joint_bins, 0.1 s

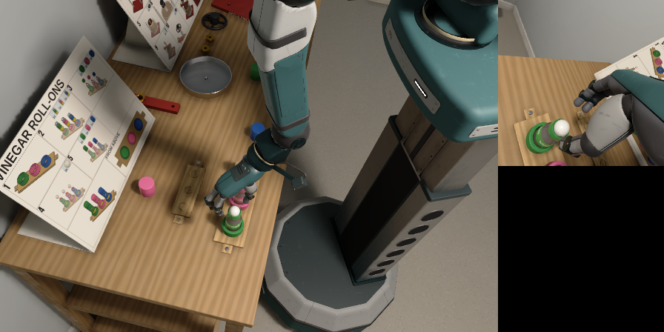R joints -9 74 121 -52 0, 447 79 131, 0 0 -100, 99 16 0, 51, tips 15 15 125, 24 80 126, 6 81 125. Torso joints 971. Base. Camera 577 514 987, -18 -52 -84, -97 22 8

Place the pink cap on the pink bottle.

134 119 128 137 128 136 128 128 128 128 128 128 128 128 128 128 128 128 128
